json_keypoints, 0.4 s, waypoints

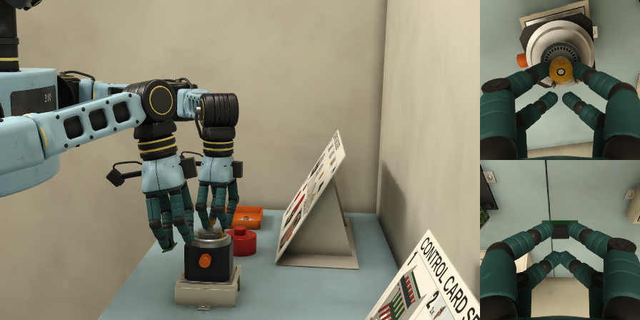R 464 -239 200, 20 0 -98, -4 100 -1, 12, tips 19 -13 130, 19 15 131, -19 5 130, -19 -5 130. L 489 1 160, 0 1 -100, 19 98 0, 19, tips 19 18 131, 19 -17 131, -19 -10 129, -19 11 129. Base. Camera 693 -1187 513, -13 97 -19, 99 14 1
{"right": {"points": [439.5, -239.2, 317.9, 464.5, -255.2, 200.6, 463.3, -223.4, 200.3], "thumb": [19.2, -13.3, 129.6], "index": [18.6, 14.7, 130.6], "middle": [-18.6, 5.0, 129.9], "ring": [-18.6, -5.1, 129.9]}, "left": {"points": [489.8, -0.1, 279.5, 493.2, 19.5, 159.6, 485.7, -18.4, 159.4], "thumb": [18.9, 18.1, 131.0], "index": [18.6, -16.7, 130.8], "middle": [-18.6, -10.1, 128.7], "ring": [-18.6, 10.6, 128.5]}, "base": [0.0, 0.0, 0.000]}

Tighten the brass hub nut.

{"right": {"points": [439.4, -238.7, 318.1, 464.2, -249.1, 200.7, 463.4, -229.1, 200.5], "thumb": [19.5, 2.5, 122.7], "index": [15.6, -10.3, 117.6], "middle": [-18.6, -17.2, 115.9], "ring": [-18.6, 16.7, 115.7]}, "left": {"points": [485.0, -8.6, 279.9, 492.6, 0.3, 159.9, 476.2, -16.8, 159.9], "thumb": [18.8, 7.2, 127.4], "index": [18.6, -3.2, 125.3], "middle": [-18.6, -4.2, 126.0], "ring": [-18.6, 4.3, 125.9]}, "base": [-0.1, 0.2, 0.000]}
